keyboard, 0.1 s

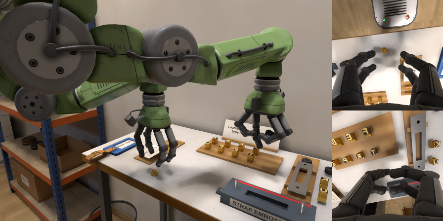R 253 246 539, 0 100 0, 62 0 -78, 0, tips 0 1 147, 18 11 109, -18 11 108, -18 -11 109. L -35 283 552, -1 100 0, -70 0 72, 55, tips 18 36 147, 18 -35 147, -18 -36 147, -18 35 147. Base. Camera 336, 0 27 96, 100 1 0

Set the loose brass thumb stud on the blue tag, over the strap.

L> d2 f2 s1 q3
